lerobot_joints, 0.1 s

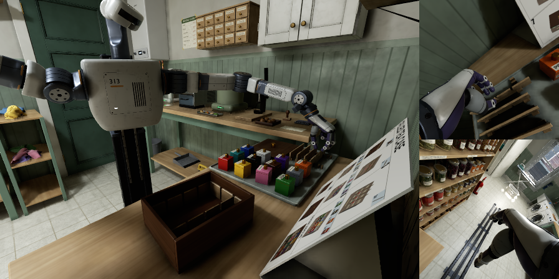R joints 146 65 -117 115 -97 114 -79, 444 -392 355, 0 0 -100, 42 -91 0, 96, tips 15 -12 123, 21 106 124, 4 106 125, -13 107 122, -28 104 102. L joints 80 82 -92 69 92 -41 2, 538 666 71, 0 0 -100, -96 -26 0, 15, tips 15 -32 124, 24 -61 125, 6 -62 125, -10 -41 66, -22 -39 59. Torso joints 660. Base. Camera 970 -127 376, -82 48 -32, 51 86 -1
{"right_j1.pos": 145.6, "right_j2.pos": 64.6, "right_j3.pos": -116.9, "right_j4.pos": 115.2, "right_j5.pos": -96.7, "right_j6.pos": 114.4, "right_j7.pos": -78.6, "right_grip.pos": 100, "right_thumb_x.pos": 14.9, "right_thumb_y.pos": -12.0, "right_thumb_z.pos": 123.1, "right_index_x.pos": 21.1, "right_index_y.pos": 105.7, "right_index_z.pos": 124.2, "right_middle_x.pos": 4.0, "right_middle_y.pos": 106.3, "right_middle_z.pos": 125.3, "right_ring_x.pos": -12.5, "right_ring_y.pos": 106.7, "right_ring_z.pos": 121.6, "right_little_x.pos": -28.1, "right_little_y.pos": 104.4, "right_little_z.pos": 102.2, "left_j1.pos": 80.3, "left_j2.pos": 82.5, "left_j3.pos": -92.3, "left_j4.pos": 69.1, "left_j5.pos": 91.6, "left_j6.pos": -41.3, "left_j7.pos": 2.3, "left_grip.pos": 15, "left_thumb_x.pos": 15.1, "left_thumb_y.pos": -31.9, "left_thumb_z.pos": 124.3, "left_index_x.pos": 23.9, "left_index_y.pos": -61.4, "left_index_z.pos": 125.3, "left_middle_x.pos": 5.9, "left_middle_y.pos": -61.9, "left_middle_z.pos": 125.2, "left_ring_x.pos": -9.8, "left_ring_y.pos": -40.6, "left_ring_z.pos": 65.8, "left_little_x.pos": -21.6, "left_little_y.pos": -38.9, "left_little_z.pos": 59.3, "t1.pos": 660.3, "forward.pos": 0.0, "left.pos": 0.0, "turn_left.pos": 0.0}

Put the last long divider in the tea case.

{"right_j1.pos": 145.6, "right_j2.pos": 64.6, "right_j3.pos": -116.9, "right_j4.pos": 115.1, "right_j5.pos": -96.7, "right_j6.pos": 114.3, "right_j7.pos": -78.6, "right_grip.pos": 100, "right_thumb_x.pos": 14.9, "right_thumb_y.pos": -12.0, "right_thumb_z.pos": 123.1, "right_index_x.pos": 21.1, "right_index_y.pos": 105.6, "right_index_z.pos": 124.2, "right_middle_x.pos": 3.9, "right_middle_y.pos": 106.3, "right_middle_z.pos": 125.3, "right_ring_x.pos": -12.6, "right_ring_y.pos": 106.7, "right_ring_z.pos": 121.6, "right_little_x.pos": -28.1, "right_little_y.pos": 104.3, "right_little_z.pos": 102.2, "left_j1.pos": 79.0, "left_j2.pos": 82.0, "left_j3.pos": -92.7, "left_j4.pos": 68.7, "left_j5.pos": 92.0, "left_j6.pos": -39.7, "left_j7.pos": 2.4, "left_grip.pos": 16, "left_thumb_x.pos": 15.2, "left_thumb_y.pos": -31.3, "left_thumb_z.pos": 124.3, "left_index_x.pos": 23.9, "left_index_y.pos": -61.5, "left_index_z.pos": 125.3, "left_middle_x.pos": 5.9, "left_middle_y.pos": -62.0, "left_middle_z.pos": 125.2, "left_ring_x.pos": -9.9, "left_ring_y.pos": -40.8, "left_ring_z.pos": 65.2, "left_little_x.pos": -21.4, "left_little_y.pos": -38.8, "left_little_z.pos": 59.4, "t1.pos": 660.3, "forward.pos": 0.0, "left.pos": -0.1, "turn_left.pos": 0.0}
